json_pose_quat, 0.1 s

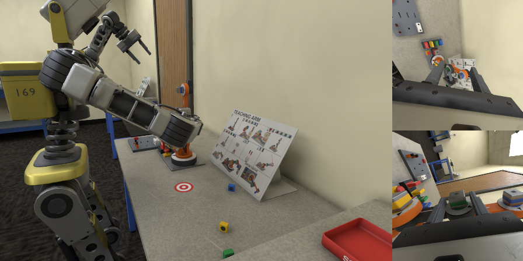R 447 141 994, -1 100 0, -1 0 100, 56. L 343 311 1264, 64 0 -77, 73 -33 61, 60. Base. Camera 114 -858 1242, 38 88 -29, 92 -40 -1
{"right": {"position": [0.447, 0.141, 0.994], "rotation": [0.001, -0.005, 0.707, 0.707], "gripper": 0.056}, "left": {"position": [0.343, 0.311, 1.264], "rotation": [0.199, 0.766, 0.545, 0.277], "gripper": 0.060}, "base": [0.000, 0.000, 0.000]}

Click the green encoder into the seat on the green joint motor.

{"right": {"position": [0.442, 0.097, 0.986], "rotation": [0.018, -0.029, 0.732, 0.680]}}
